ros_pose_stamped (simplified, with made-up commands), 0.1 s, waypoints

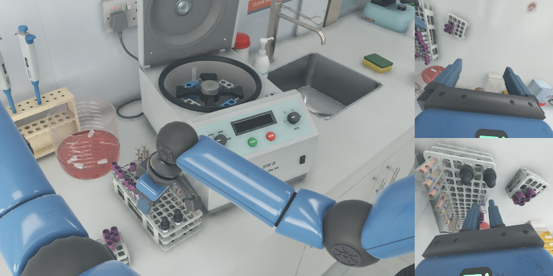R 640 -30 89, 34 11 -93, -31 95 0, 23. L 683 216 252, 0 0 -100, 0 100 0, 94. Camera 143 256 743, 57 -52 -64, -65 -76 4
right_pose: {position: {x: 0.6405, y: -0.0305, z: 0.0890}, orientation: {x: -0.153, y: 0.971, z: 0.028, w: 0.180}}
right_gripper: {position: 0.0234}
left_pose: {position: {x: 0.6830, y: 0.2158, z: 0.2521}, orientation: {x: 0.000, y: -1.000, z: 0.000, w: 0.000}}
left_gripper: {position: 0.0940}

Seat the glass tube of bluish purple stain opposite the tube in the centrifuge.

right_pose: {position: {x: 0.6398, y: -0.0306, z: 0.0889}, orientation: {x: -0.153, y: 0.971, z: 0.028, w: 0.181}}
right_gripper: {position: 0.0184}
left_pose: {position: {x: 0.6831, y: 0.2156, z: 0.2524}, orientation: {x: 0.000, y: -1.000, z: 0.000, w: 0.000}}
